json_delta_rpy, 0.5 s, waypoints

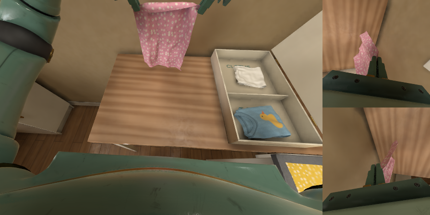R 607 -101 296, 44 26 -86, -90 6 -44, 3. L 606 110 299, 44 -17 -88, 90 4 44, 3. Base. Head 3 64. Camera 169 4 459, 44 3 -90, 6 -100 0

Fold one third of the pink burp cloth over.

{"right": {"position": {"x": 44.9, "y": 2.6, "z": -15.0}, "rotation": {"roll": -0.3, "pitch": -2.8, "yaw": -0.5}, "grip": 0.00}, "left": {"position": {"x": 45.2, "y": -2.4, "z": -15.0}, "rotation": {"roll": 0.7, "pitch": -3.0, "yaw": 0.4}, "grip": 0.04}, "base": {"forward": 0.0, "left": -0.3, "turn_left": 0.0}}
